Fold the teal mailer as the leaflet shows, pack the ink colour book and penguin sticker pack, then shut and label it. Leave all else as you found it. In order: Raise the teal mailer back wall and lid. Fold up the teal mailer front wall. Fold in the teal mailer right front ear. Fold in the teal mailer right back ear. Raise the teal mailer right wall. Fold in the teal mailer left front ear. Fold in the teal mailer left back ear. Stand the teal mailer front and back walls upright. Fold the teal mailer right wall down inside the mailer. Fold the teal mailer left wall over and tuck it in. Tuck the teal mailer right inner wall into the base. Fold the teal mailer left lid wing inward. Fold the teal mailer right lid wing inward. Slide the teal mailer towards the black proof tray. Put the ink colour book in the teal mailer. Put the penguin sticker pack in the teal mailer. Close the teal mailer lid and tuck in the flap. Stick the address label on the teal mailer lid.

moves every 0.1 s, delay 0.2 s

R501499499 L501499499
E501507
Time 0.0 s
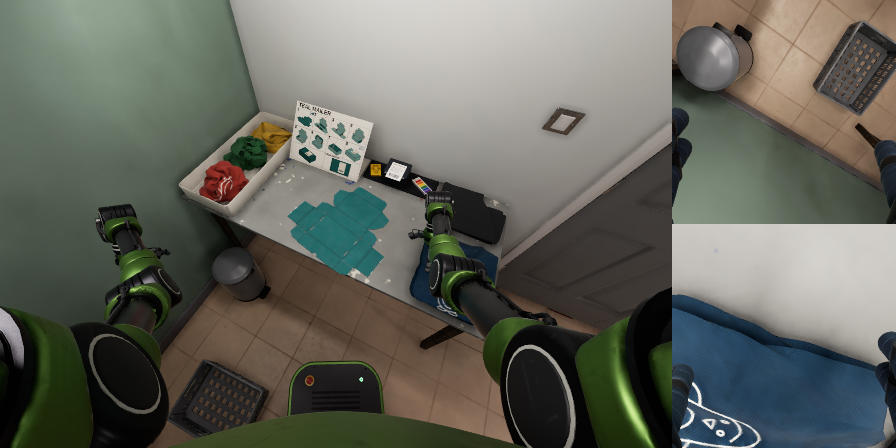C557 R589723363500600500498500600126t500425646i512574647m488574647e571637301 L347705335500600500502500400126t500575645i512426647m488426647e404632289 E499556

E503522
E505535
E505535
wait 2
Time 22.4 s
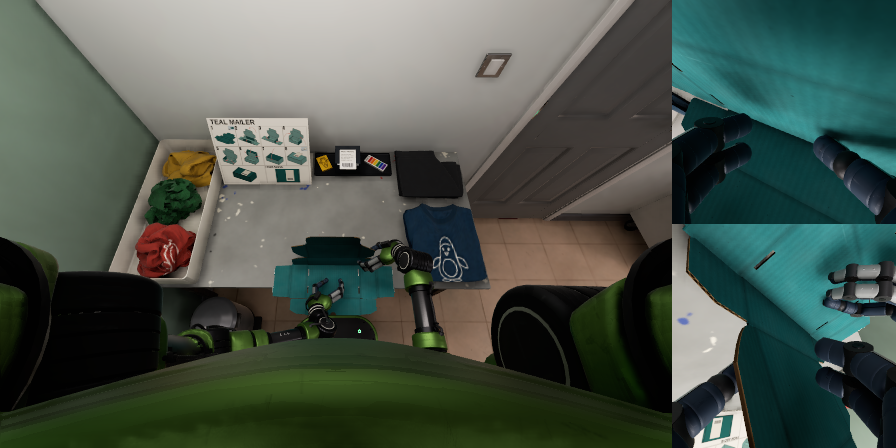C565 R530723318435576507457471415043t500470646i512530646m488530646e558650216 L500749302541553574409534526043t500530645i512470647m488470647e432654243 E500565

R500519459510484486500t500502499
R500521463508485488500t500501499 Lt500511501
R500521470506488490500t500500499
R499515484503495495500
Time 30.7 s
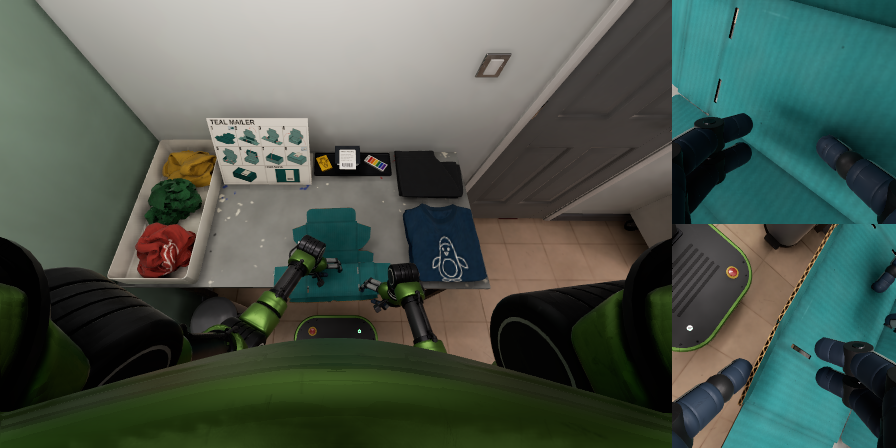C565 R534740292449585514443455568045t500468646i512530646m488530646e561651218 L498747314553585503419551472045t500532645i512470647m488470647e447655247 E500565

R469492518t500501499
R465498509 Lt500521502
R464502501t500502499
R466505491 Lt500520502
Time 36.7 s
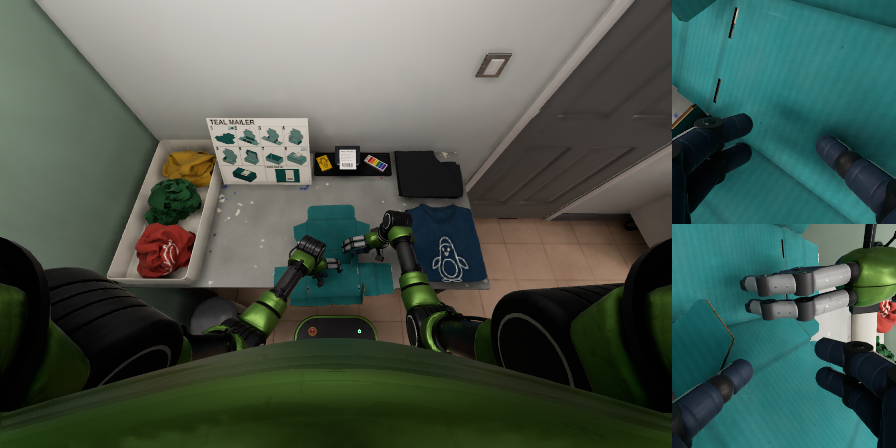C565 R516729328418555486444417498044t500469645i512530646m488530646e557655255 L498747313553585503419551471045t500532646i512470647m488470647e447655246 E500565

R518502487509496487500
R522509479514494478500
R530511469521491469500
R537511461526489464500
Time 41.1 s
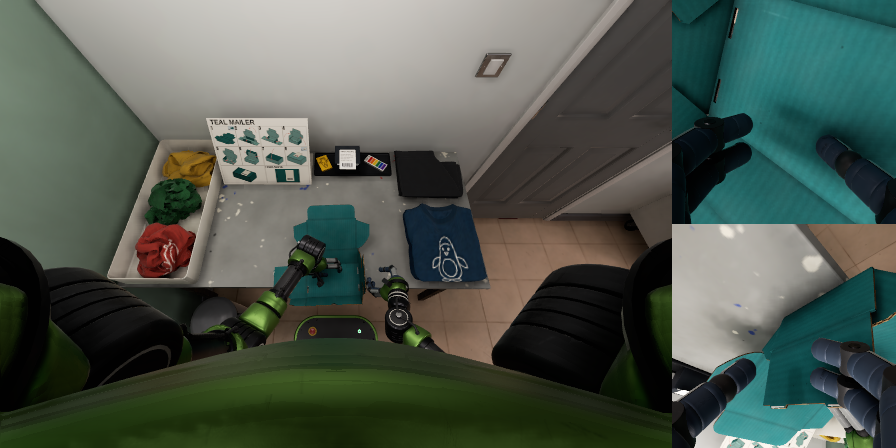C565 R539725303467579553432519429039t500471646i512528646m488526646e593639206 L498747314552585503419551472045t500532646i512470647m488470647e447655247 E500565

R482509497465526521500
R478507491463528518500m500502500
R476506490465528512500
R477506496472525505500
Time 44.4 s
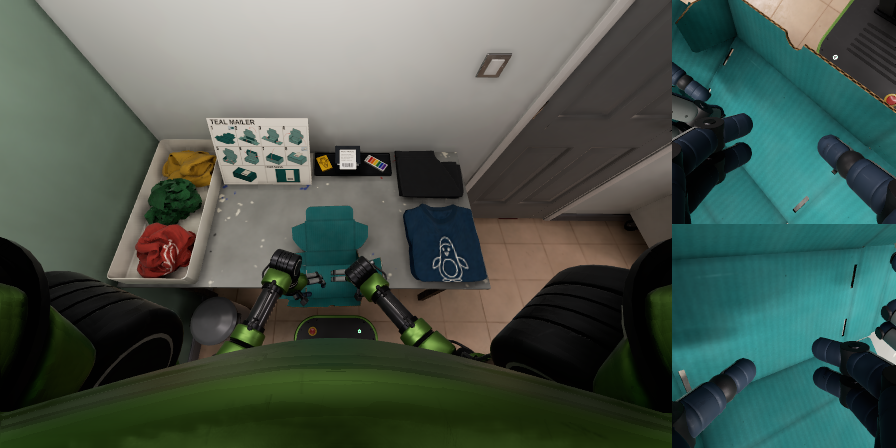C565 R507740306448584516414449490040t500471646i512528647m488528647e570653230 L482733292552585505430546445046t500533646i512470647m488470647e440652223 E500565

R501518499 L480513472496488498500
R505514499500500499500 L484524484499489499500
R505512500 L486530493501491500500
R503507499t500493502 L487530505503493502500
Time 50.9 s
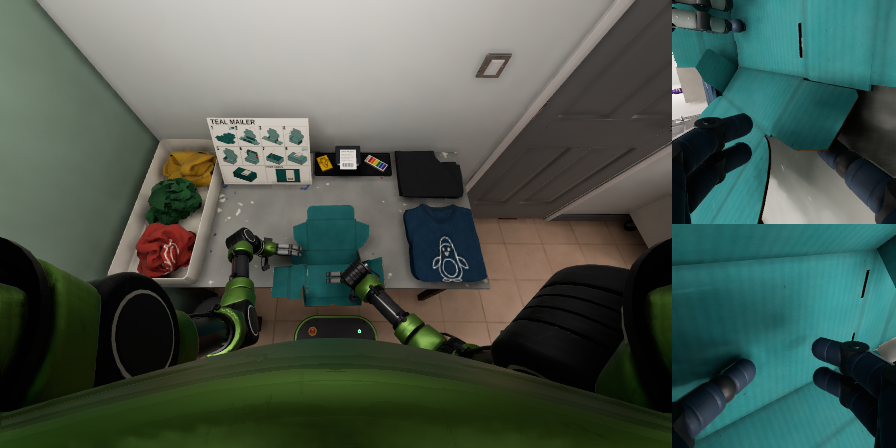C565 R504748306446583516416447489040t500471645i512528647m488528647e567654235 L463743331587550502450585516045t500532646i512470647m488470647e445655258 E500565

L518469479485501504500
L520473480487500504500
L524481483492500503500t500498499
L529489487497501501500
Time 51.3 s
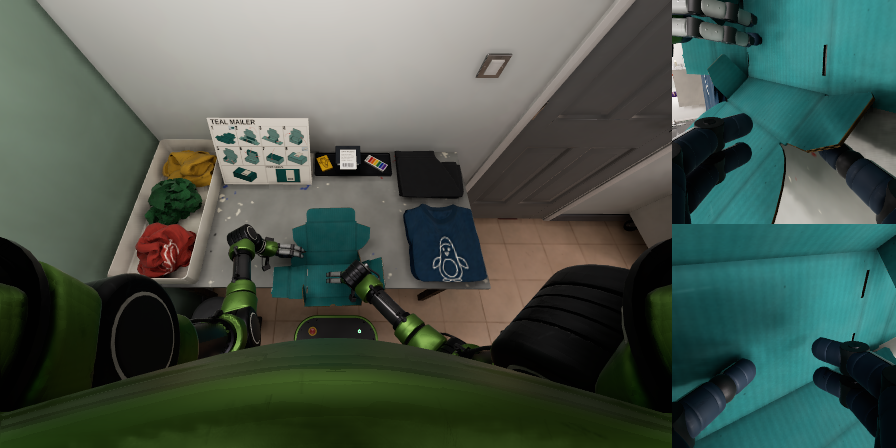C565 R504748306446583516416448489040t500471645i512528647m488528647e567654235 L466737327585552496448585508046t500533646i512470647m488470647e447655253 E500565

L533497491499501500500t500497499
L535503496499501500500t500497499
L534508503497500501500t500497500
L531512510495500501500t500497500
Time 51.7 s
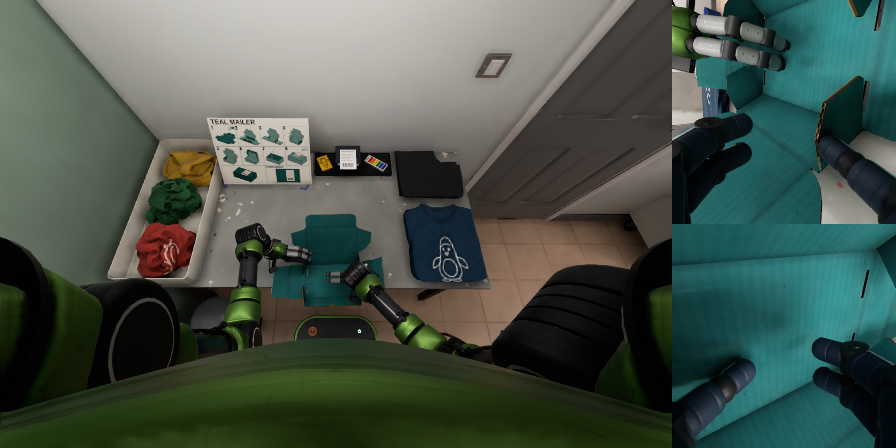C565 R504748306446583516416447489040t500471645i512528647m488528647e567654235 L474732322583555492445584502046t500533645i512470647m488470647e448655247 E500565

L525514517491500500500
L519515519488500500500
L510511515490500500500
L502506509494500500500t500501500
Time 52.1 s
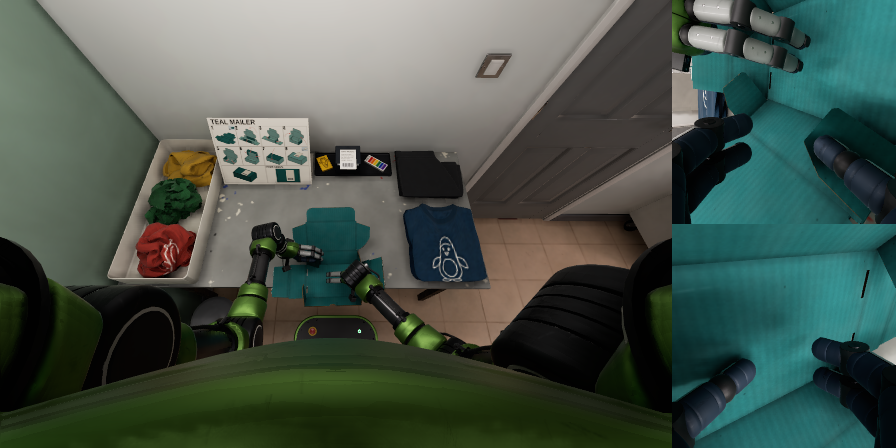C565 R504748307446583516416447489040t500471645i512528647m488528647e567654236 L485736324583555489445583498043t500530645i512470647m488470647e448655252 E500565

L498502503
Lt500502500
hold
hold
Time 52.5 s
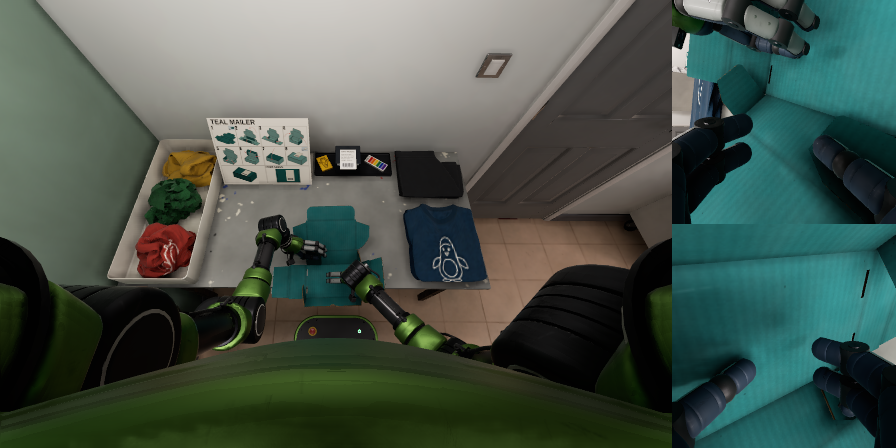C565 R504748306446583516416447489040t500471645i512528647m488528647e567654235 L487738327583553484445583490043t500530645i512470647m488470647e448654262 E500565

L491481502507500500500t500502501
L483462504513500500500
L478455504515499500500
L480464502509498500500
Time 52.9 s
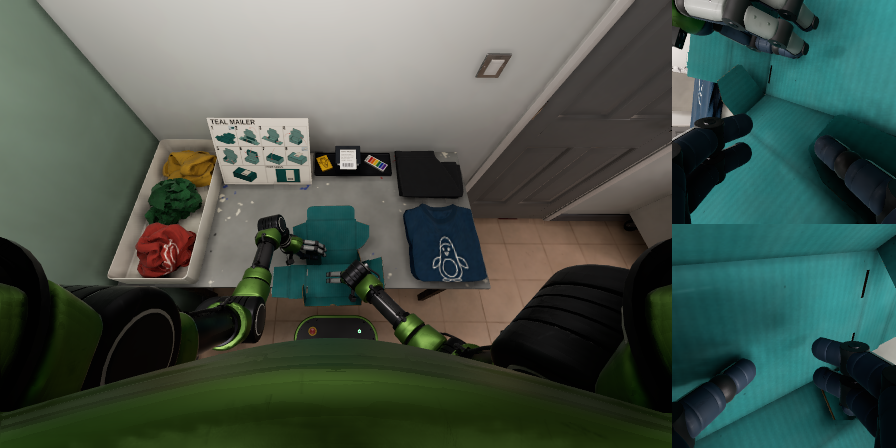C565 R504748306446583516416447489040t500471645i512528647m488528647e567654235 L486738328583553484445583491044t500531645i512470647m488470647e448654261 E500565

L486480501498492498500
L491493501487484497500t500499500
L495502498473472495500
L496505494464462494500
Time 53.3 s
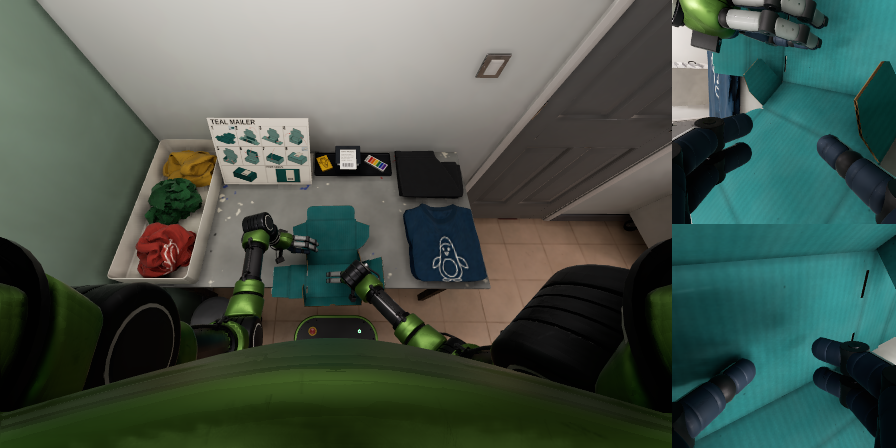C565 R504748307446583516416447489040t500471645i512528647m488528647e567654236 L479725329583555494445584500045t500533646i512470647m488470647e448655250 E500565

L496505492460458494500
L495504491461459494500
L495505491463461494500
L495506491465463494500
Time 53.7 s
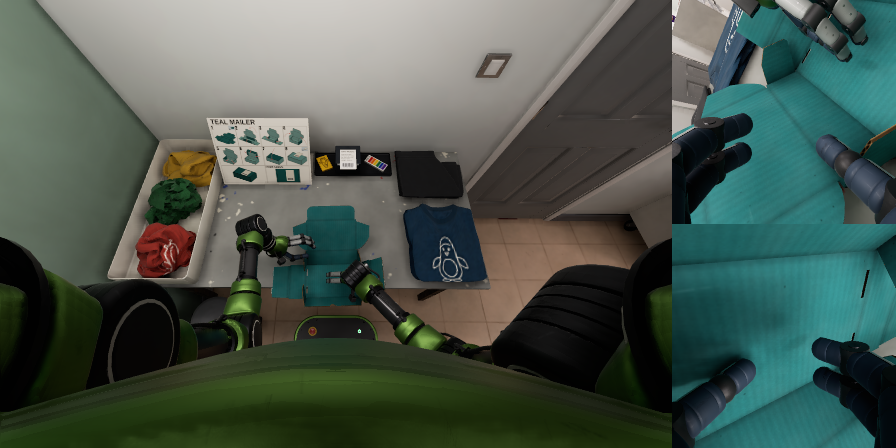C565 R504748306446583516416447489040t500471645i512528647m488528647e567654235 L477725328586550509460578451045t500532646i512470647m488470647e447655251 E500565

L495508491466463494500
L495509491466464494500
L495510491466463493500
L495510490466464493500
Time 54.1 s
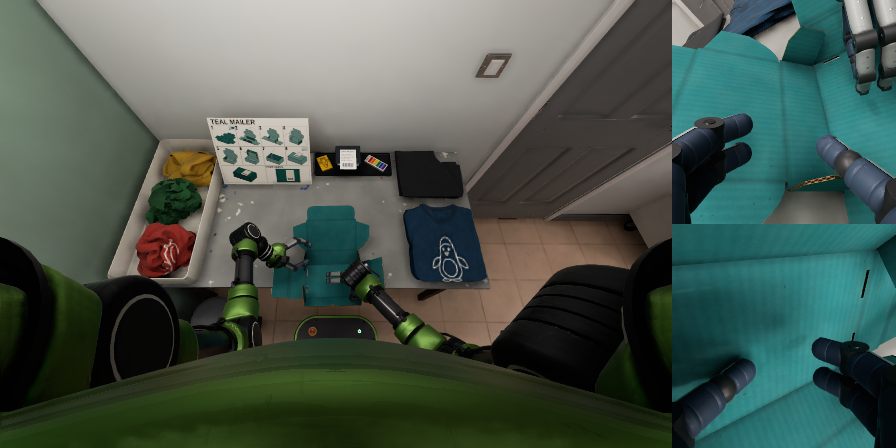C565 R504748306446583516416447489040t500471645i512528647m488528647e567654235 L475727325582551526497550413045t500532646i512470647m488470647e448655249 E500565

L495510491465464493500
L494509491464465493500
L493508491463466492500
L492507491463467492500
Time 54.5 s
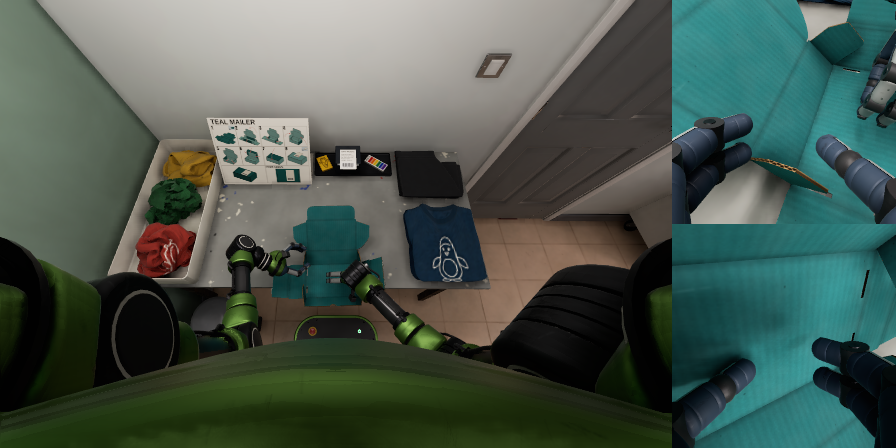C565 R504748307446583516416447489040t500471645i512528647m488528647e567654235 L473730322572558538539511409045t500532646i512470647m488470647e449655245 E500565

L491506492463468491500
L490506492462469491500
L490506492462469490500
L490506492461469490500
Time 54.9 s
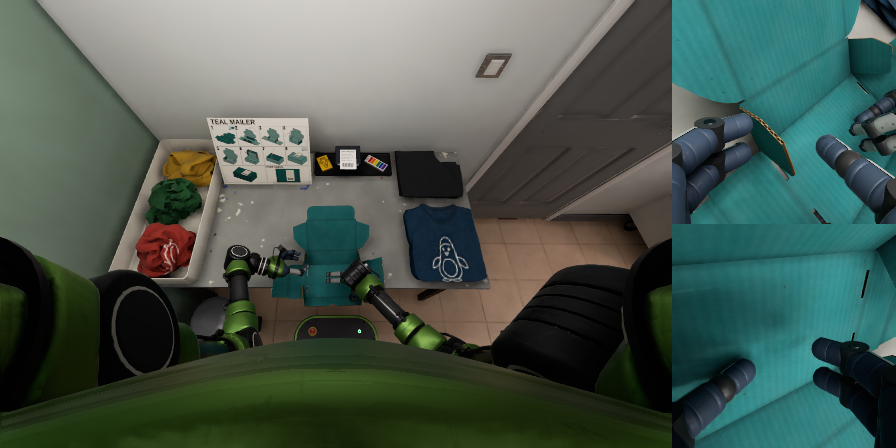C565 R504748307446583516416447489040t500471645i512528647m488528647e567654235 L469733319563569537570471435045t500532646i512470647m488470647e450655242 E500565

L490506493461469490500
L490506493461469490500
L491507493462469489500
L492508493462469489500
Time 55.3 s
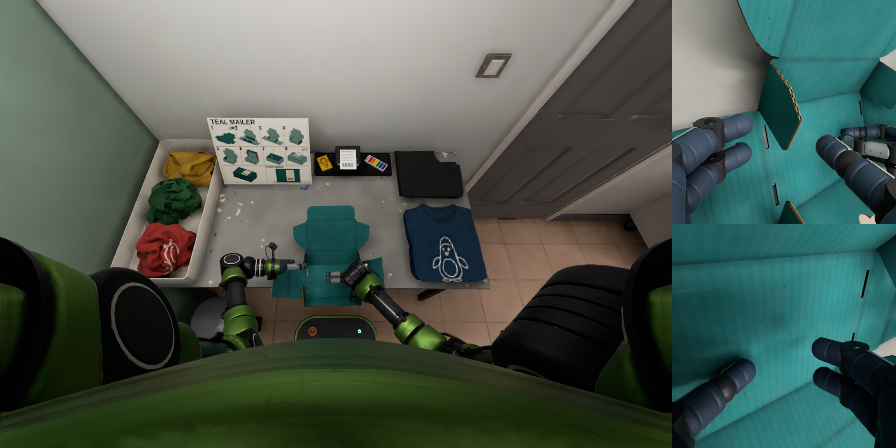C565 R504748307446583516416447489040t500471645i512528647m488528647e567654235 L466735316560575527580445477045t500532646i512470647m488470647e451655241 E500565

Rt500474502 L493509494462469489500
L495510494462470489500
L498511494462469490500
L502513494462469490500
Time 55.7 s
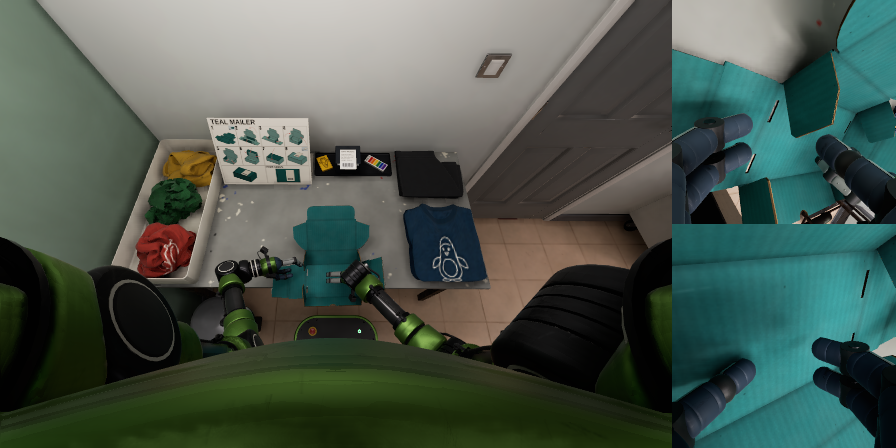C565 R504748307446583516416447489040t500471645i512528647m488528647e567654235 L462738313563577513568438540045t500532646i512470647m488470647e452655240 E500565

Rt500474501 L505514494462468490500
L507515494463468490500
L508516492465468491500
L509516490468469492500
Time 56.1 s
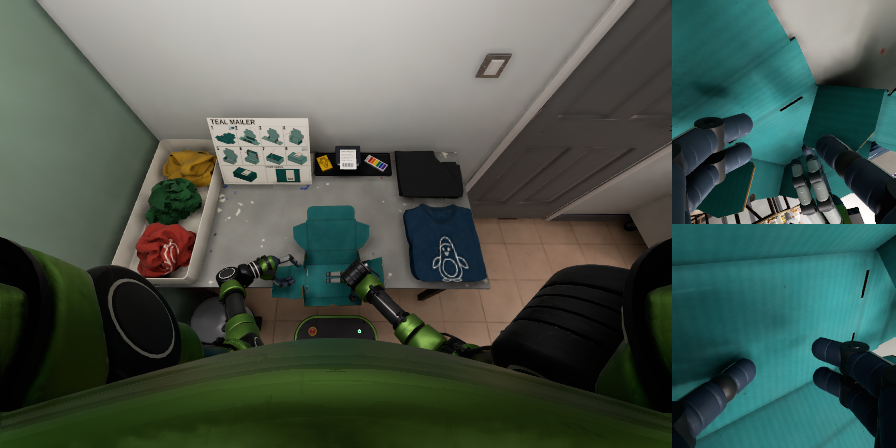C565 R504748307446583516416448489040t500471646i512528647m488528647e567654235 L462742311569572503538460583045t500532646i512470647m488470647e453655239 E500565

L507512491478479495500
L505507494
hold
L502501500500500501500
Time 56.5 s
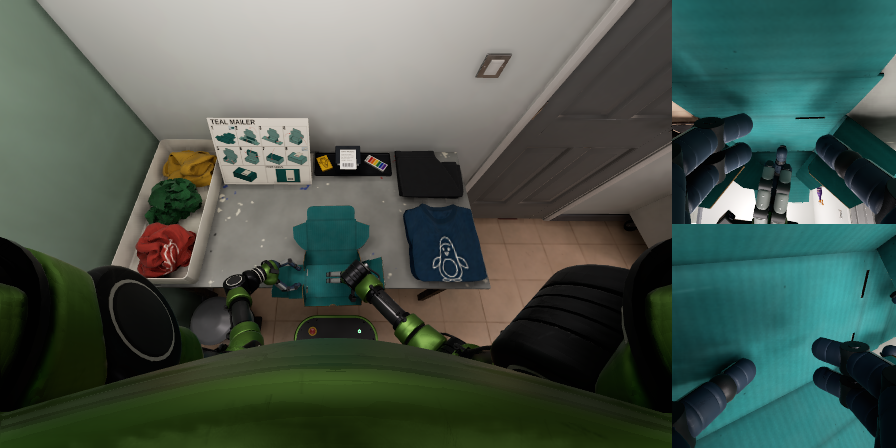C565 R504748307446583516416448489040t500471646i512528647m488528647e567654235 L465747308576565502502494600045t500532646i512470647m488470647e456654234 E500565

L501500501
hold
hold
Lt500504500i500496500m500496500
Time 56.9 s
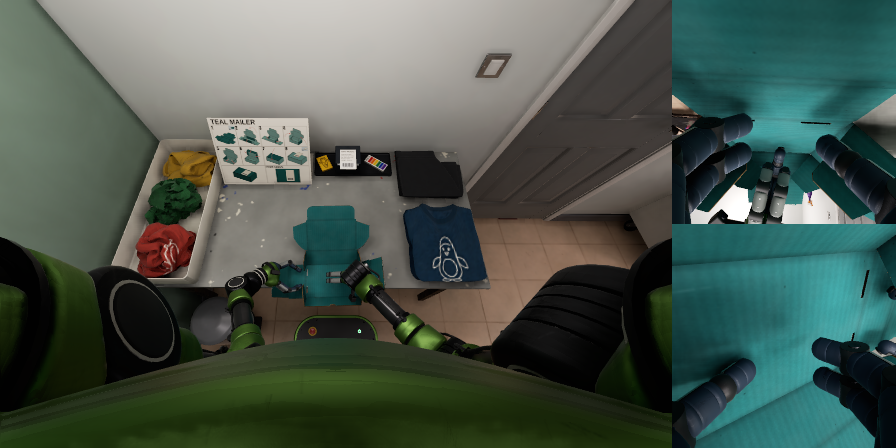C565 R504748307446583516416447489040t500471646i512528647m488528647e567654235 L465748307576565502500496600045t500532646i512470647m488470647e456654234 E500565

Lt500522502i500478502m500478502
Rt500473500 Lt500544496i500452496m500453496
Lt500559486i500443488m500443489
Lt500552479i500454484m500448480
Li500469483m500468482
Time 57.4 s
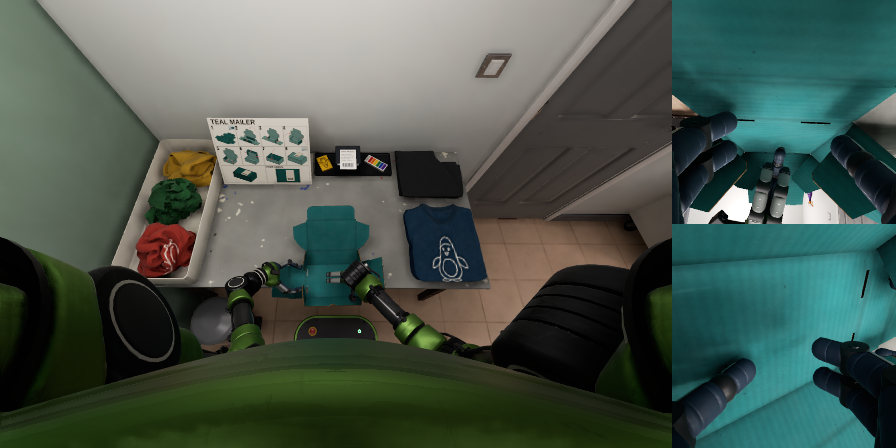C565 R504748307446583516416447489040t500471646i512528647m488528647e567654235 L465748307575566503500496600083t500551648i512450649m488450649e456654233 E500565

Rt500474501 Li500483489
Lm500494495
hold
L508505501i500499499
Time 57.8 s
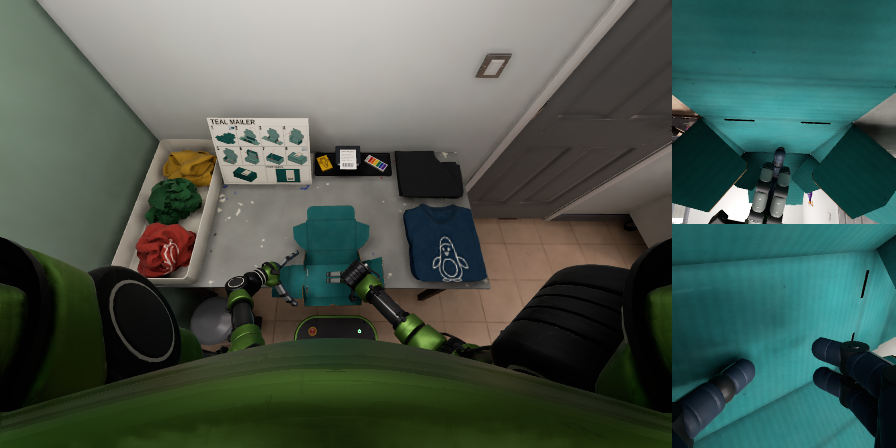C565 R504748307446583516416447489041t500471645i512528647m488528647e567654235 L465748307575566502500496600126t500602628i512401631m488400630e456654233 E500565

L521513500
L530518500
L529517499
L521512500
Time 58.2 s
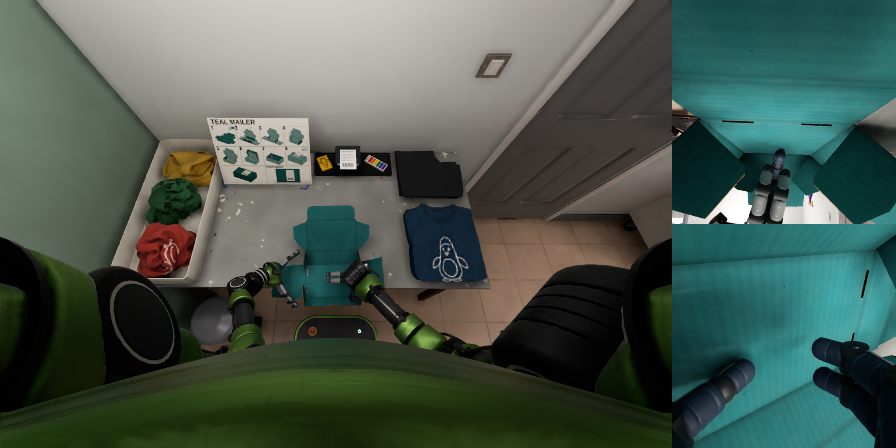C565 R504748307446583516416447489041t500471645i512528647m488528647e567654235 L468749307575566502500496600126t500603627i512398629m488398629e455654233 E500565

L513507501
hold
L503501501
Rt500475502 L501500500
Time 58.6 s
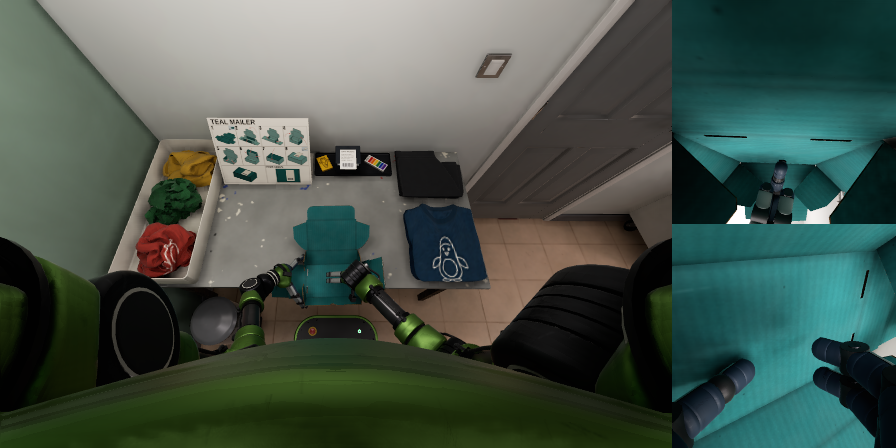C565 R504748307446583516416448489041t500470645i512528647m488528647e567654235 L475754307575566502501496600126t500604626i512398629m488398628e453654234 E500565

hold
Lt500498501
Lt500498502
Rt500475502
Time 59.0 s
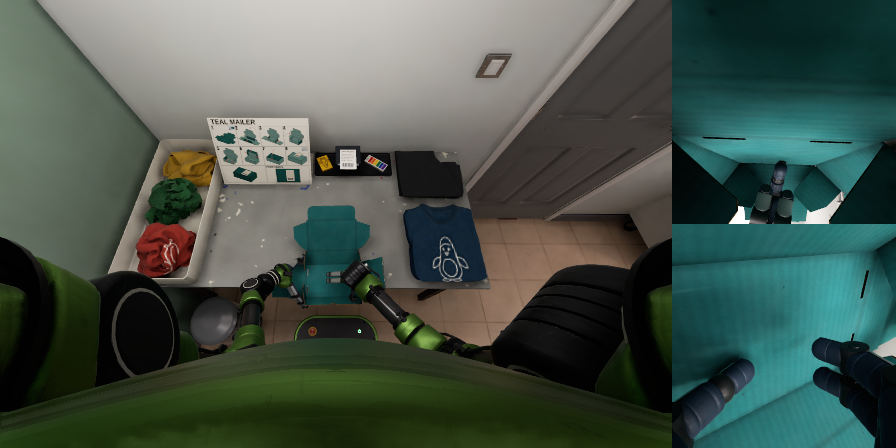C565 R504748307447583516415448489041t500470646i512528647m488528647e567654235 L476754307575566502501496600126t500604626i512398629m488397628e453654234 E500565

hold
Rt500476502 L502498500499500499500t500490507i500510506
Rt500476501 L503495499499500496500t500487509i500513508
L503494498499500495500i500513508
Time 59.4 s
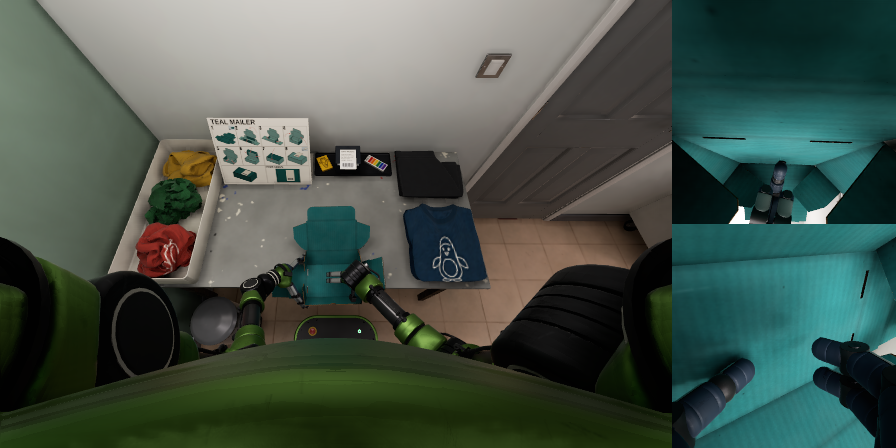C565 R504748307447583516415448489041t500470646i512528647m488528647e567654235 L476754307575566502500496600126t500603627i512398629m488397628e453654234 E500565

L504495497499500496500t500489508i500512508
L504496497t500502498i500512508
Rt500476501 L504496497498501498500t500495503i500505503m500506505
L504496497t500487507i500509503m500512509
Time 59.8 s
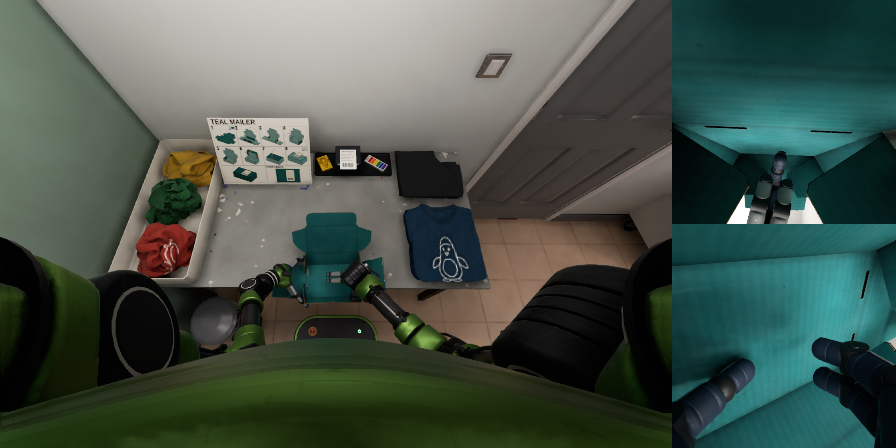C565 R504748307447583516415448489041t500470646i512528647m488528647e567654235 L476752307578562503499496600126t500594634i512413639m488398629e453654234 E500565

L503495498499501498500t500476512i500514504m500517512
L503495498499500498500i500514505m500513509
Rt500477501 L502496497t500479508i500518506m500514507
L502496498498500498500t500472510i500531509m500521509
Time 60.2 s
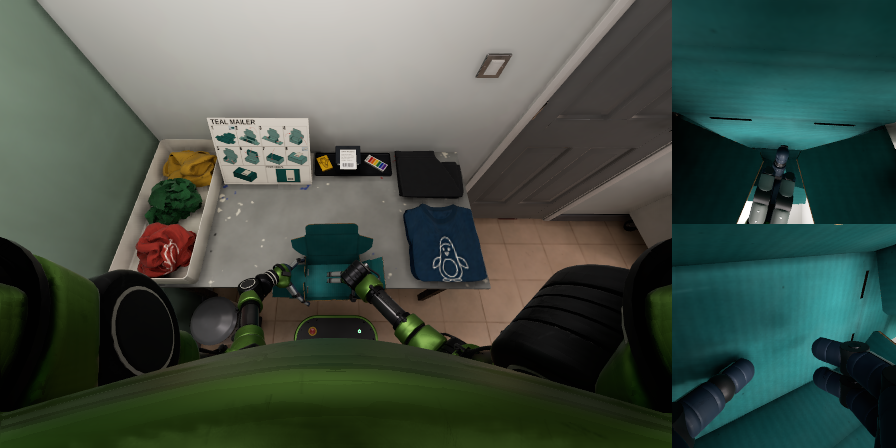C565 R504747307447583516415448489041t500470646i512528647m488528647e567654235 L476751306580560502500497600126t500584639i512422642m488407636e453654234 E500565

Rt500478501 L501496498t500474509i500529507m500522510
L501495498498501498500t500482507i500523505m500509505
L500495498498501498500t500490505i500519504m500507504
L499495499t500491504i500516504m500504503
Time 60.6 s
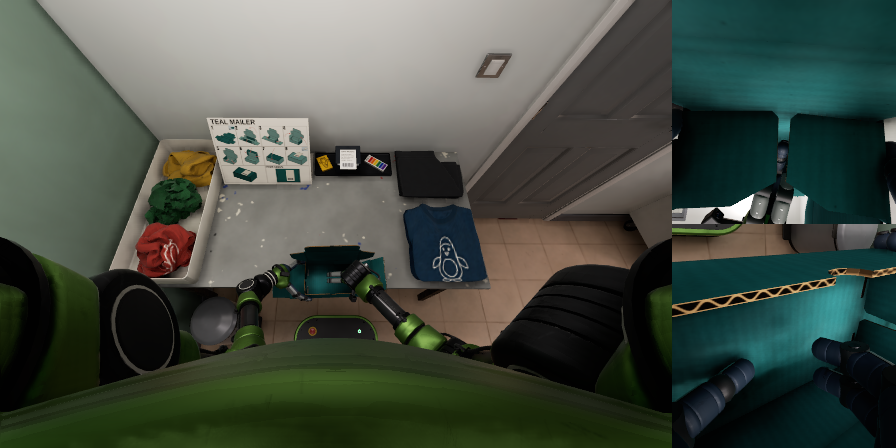C565 R504748306447583516415448489041t500470646i512528647m488528647e567654235 L476750306581559502499498600126t500575644i512426645m488425645e454654233 E500565

L499496500498501499500t500492504i500514503m500503502
Rt500478501 L499496501t500491504i500511503m500501501
Lt500492503i500509502m500501500
Lt500492503
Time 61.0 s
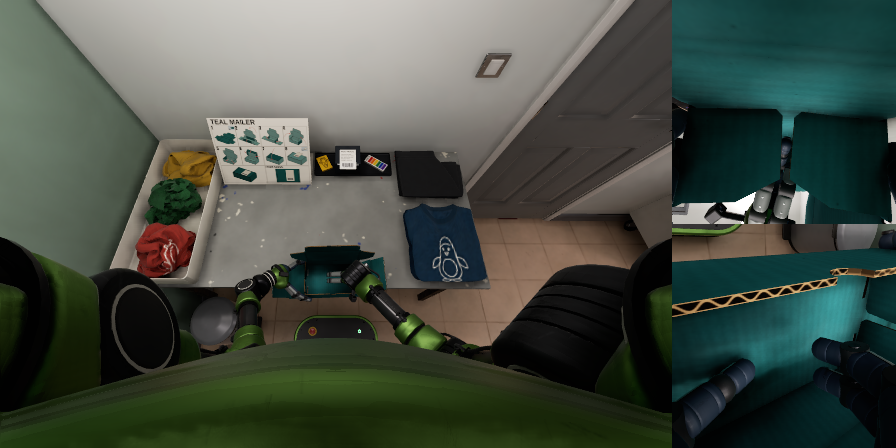C565 R504747306447583516415448489041t500471645i512528647m488528647e567654235 L475749305582557501499499600126t500578643i512428645m488425646e454654234 E500565

Lt500493503i500508502m500501500
Li500508502m500500499
Rt500478502
L500499500i500507502m500499500
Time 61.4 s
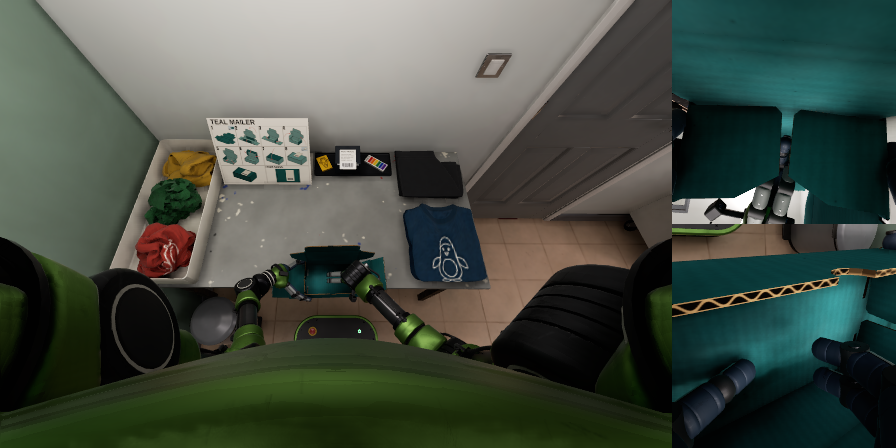C565 R504748306447583516415448489041t500470645i512528647m488528647e567654235 L475748305582557500500500600126t500578643i512427645m488424645e454654234 E500565

Lt500495502i500505502m500500501
Lt500496502i500502502m500501501
Lt500497502i500500502m500503502
Li500499501
Lt500497502i500500501
Rt500479503
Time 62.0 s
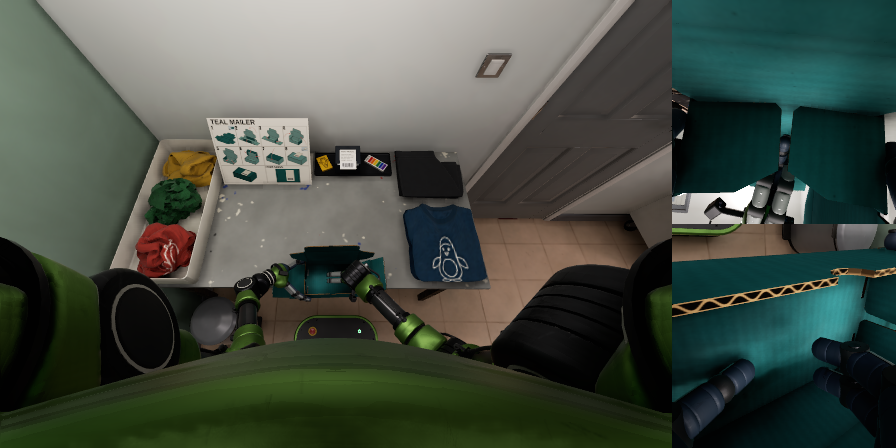C565 R504748306447583516415448489041t500470645i512528647m488528647e567654235 L475748306582557500500500600126t500578644i512426646m488423645e454654234 E500565

Lt500496502m500503501
Lt500495502m500504501
Lt500499500
hold
hold
Lt500499501
Lt500497502
Lt500495503
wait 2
Rt500479501 Lt500499500
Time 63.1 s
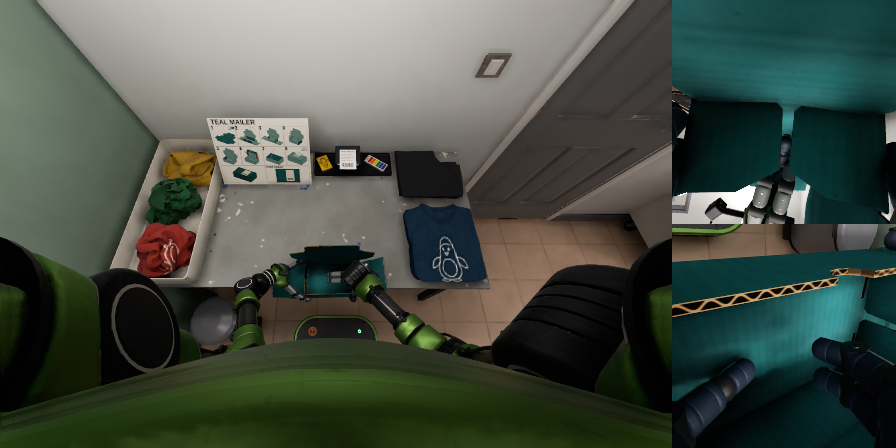C565 R504748307447583516415448489041t500471646i512528647m488528647e567654235 L475748306582557500500500600126t500579644i512426646m488425646e454654234 E500565

Lt500498500
hold
Lt500496501
R502508498 Lt500495502
Lt500495503
Lt500498501m500501500
Lt500501500m500501500
Rt500480502 Lm500499500
hold
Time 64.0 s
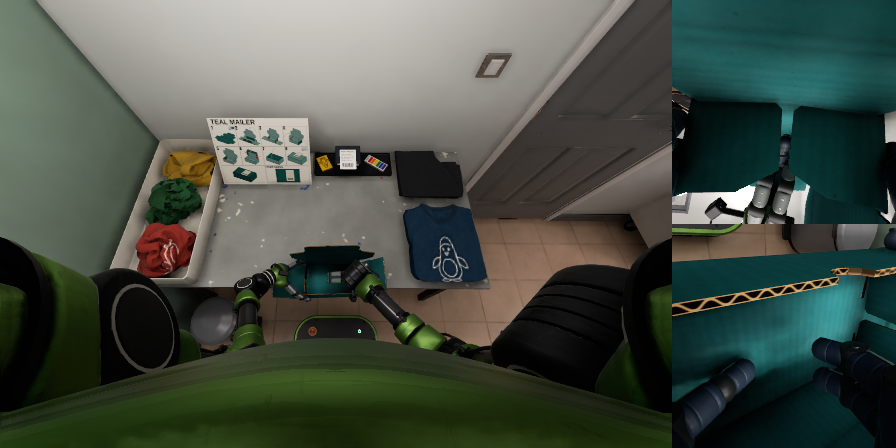C565 R504748307447583516415448489041t500471646i512528647m488528647e567654235 L475748306582557500500500600126t500579643i512425646m488425646e454654234 E500565

hold
hold
Lm500502501
Lm500503501
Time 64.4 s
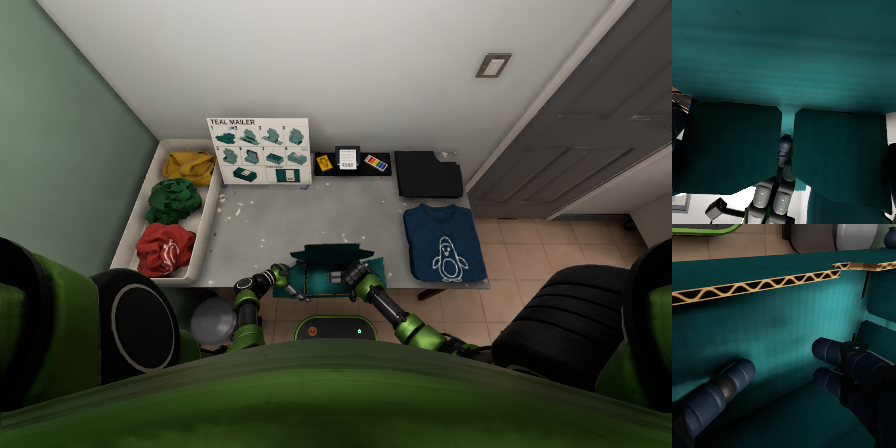C565 R504748307447583516415448489040t500471646i512528647m488528647e567654235 L475748306582557500500500600126t500581643i512425646m488422645e454654234 E500565

Lt500498501
Lt500495503
Lt500492504
Lt500490505
Lt500488505
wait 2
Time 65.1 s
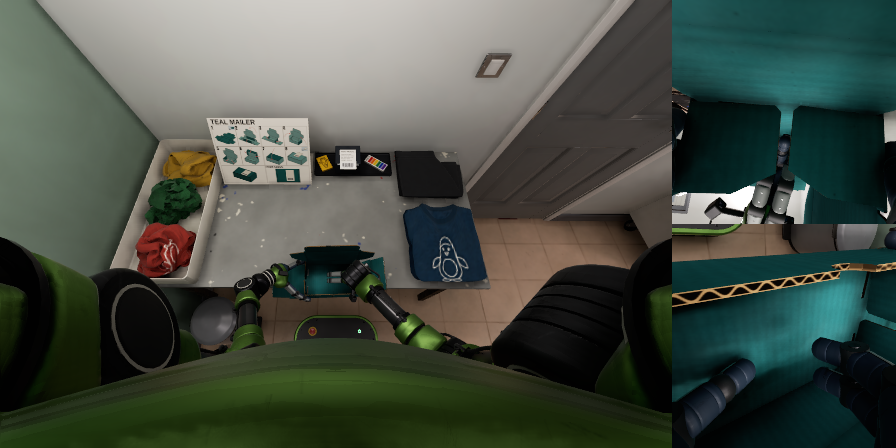C565 R504748307447583516415448489040t500471646i512528647m488528647e567654235 L475748306582557501499500600126t500578644i512425646m488423645e454654234 E500565

hold
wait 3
Lt500504498i500496498m500496498
Lt500506496i500494497m500494497
Lt500507496i500493497m500493497
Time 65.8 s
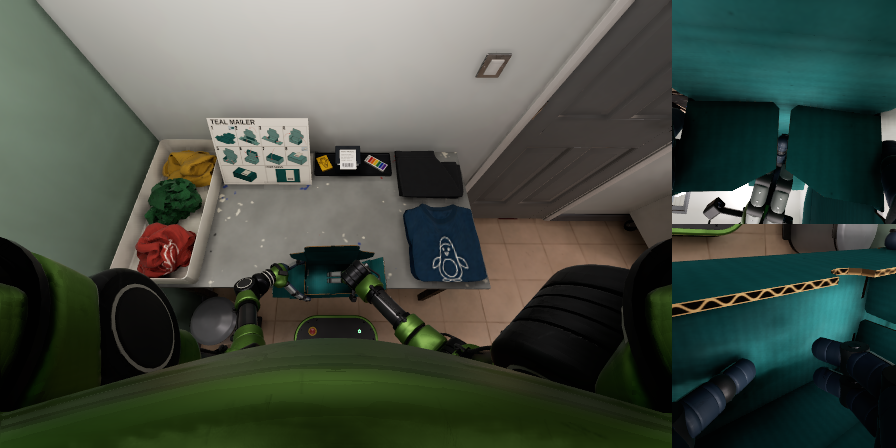C565 R504748306447583516415448489040t500471646i512528647m488528647e567654235 L475748306582557501499500600126t500576645i512424646m488423645e454654234 E500565

Li500498499
Lt500499501i500502501m500500501
Lt500493504m500506503
hold
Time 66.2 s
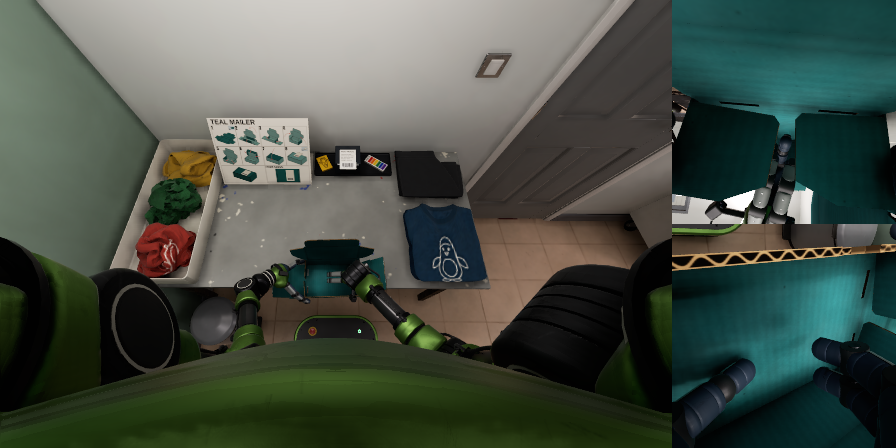C565 R504748307447583516415448489040t500471646i512528647m488528647e567654235 L475748306582557500500500600126t500584641i512418643m488415642e454654234 E500565

hold
Lt500493504i500501501
Lt500491504
Lt500489505
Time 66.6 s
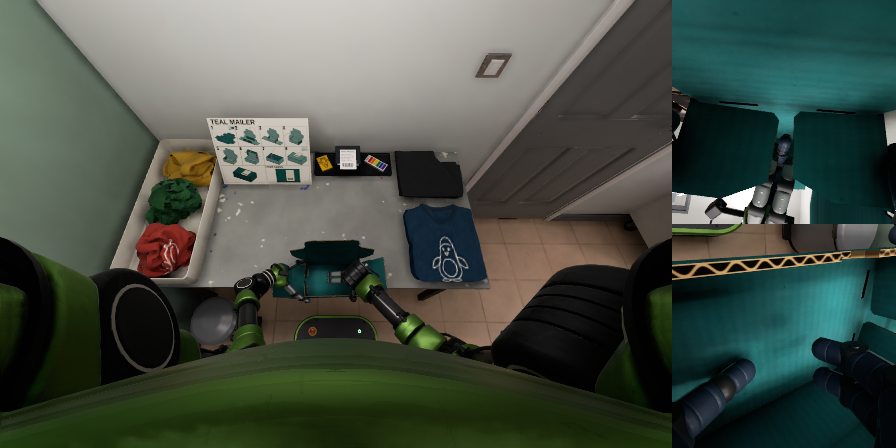C565 R504748307447583516415448489041t500471646i512528647m488528647e567654235 L475748306582557500500500600126t500581643i512421644m488418643e454654234 E500565

Lt500489504
Lm500504502
Lm500505502
hold
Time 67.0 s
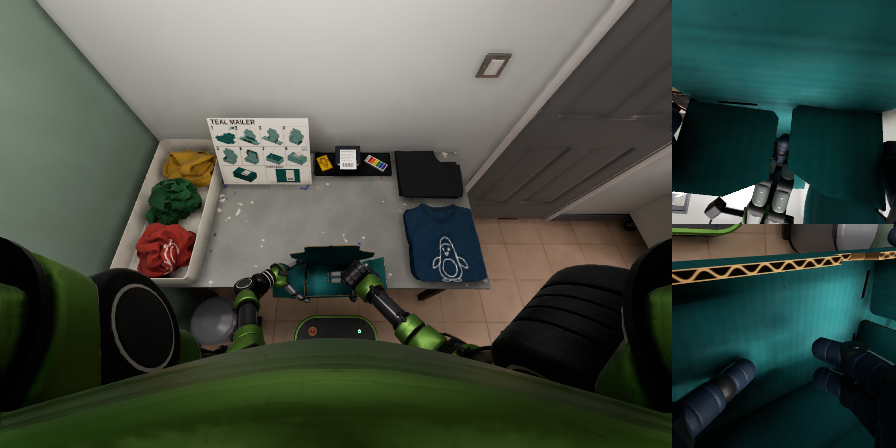C565 R504748307447583516415448489040t500471646i512528647m488528647e567654235 L475748306582557501499500600126t500577645i512422645m488418643e454654234 E500565

hold
hold
L502501499
L502501500
